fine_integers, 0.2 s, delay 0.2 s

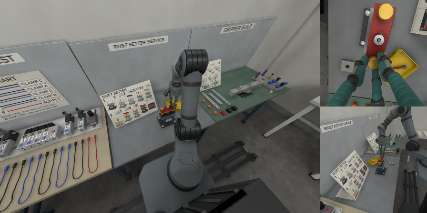R 489 -186 196, 0 0 -100, 58 82 0, 26. Camera 11 138 823, 60 -26 -75, -40 -92 0
48940,-18551,19553,9502,29897,-4,2592

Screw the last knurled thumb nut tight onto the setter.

48938,-18554,19546,22175,22211,109,1682
